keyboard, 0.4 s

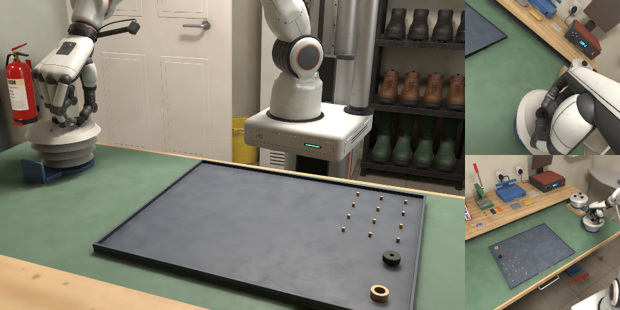R -350 335 1051, -1 100 -1, -35 -1 -94, 12, tips 24 42 154, 25 88 157, 9 64 92, -14 60 82, -31 59 74. Base. Camera 1263, 0 36 93, 100 0 0

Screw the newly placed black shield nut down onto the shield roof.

> x7 thumb -18 8 0 index 16 -8 0 middle 0 0 3 ring 0 0 3 little -1 0 2
